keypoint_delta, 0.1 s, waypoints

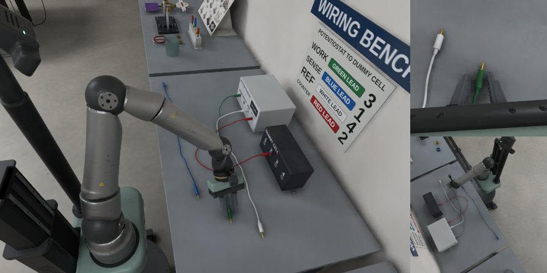R 137 777 366, 22 79 -56, -93 0 -37, 28. Base. Camera 796, 5 74 67, 100 -7 0

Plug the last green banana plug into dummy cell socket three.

R499503500502499503503499501 B500500500
